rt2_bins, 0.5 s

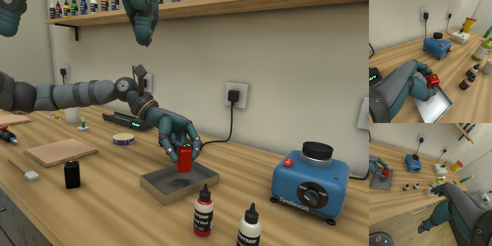R 380 46 309, 0 0 -100, 100 0 0, 96, tips 15 -12 123, 21 106 124, 4 106 125, -13 107 122, -28 104 102. L 516 288 75, 16 -68 -72, -97 -23 0, 25, tips 15 -28 123, 24 -68 125, 6 -67 125, -10 -43 56, -22 -42 51. Camera 448 -190 286, 14 95 -27, 99 -13 5

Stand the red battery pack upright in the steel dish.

0 128 128 128 128 128 128 0 128 128 128 128 128 128 128 128 128 128 128 128 128 128 128 127 126 107 127 126 128 229 128 128 128 128 128 128 128 128 128 128 128 128 128 128 128
